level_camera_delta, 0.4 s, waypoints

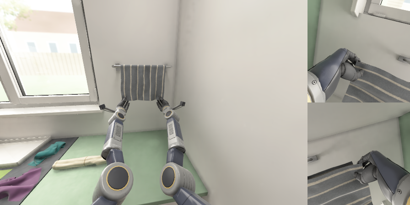R 51 201 757, -49 -56 67, 32 60 73, 13, tips 16 35 123, 21 61 125, 4 64 125, -12 60 122, -28 62 109. L -209 197 718, 27 -55 79, 52 -61 -60, 13, tips 15 -35 123, 21 -61 125, 4 -65 125, -13 -60 122, -27 -62 109. Base. Head -9 17. Camera 1397, 0 30 95, 100 0 0

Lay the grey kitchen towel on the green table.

R501501500499500500501t500501499i500500500m500501500r500500500l500500500 L500500500500500501499t500500501i500500500m500503500r500500500l500501500 B500499500 E500501
